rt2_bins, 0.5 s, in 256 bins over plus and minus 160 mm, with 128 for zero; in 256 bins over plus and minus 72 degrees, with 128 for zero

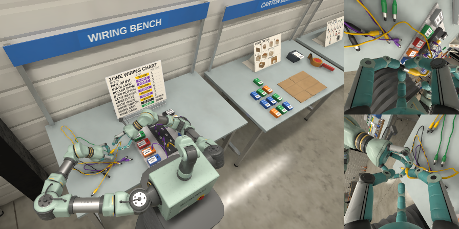R 435 163 222, -2 84 -54, 0 -54 -84, 34, tips 0 -25 146, 22 12 146, -21 12 146. L 432 217 149, 0 -64 -77, 87 -38 32, 13, tips 0 16 131, 12 -6 132, -13 -7 131. Base. Camera -242 334 1332, 49 -40 -77, -54 -84 9

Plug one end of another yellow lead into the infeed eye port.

0 128 141 115 122 127 128 195 128 128 128 128 128 128 128 128 128 128 128 128 128 128 128 255 128 128 128 128 128 128 128 128 128 128 128 128
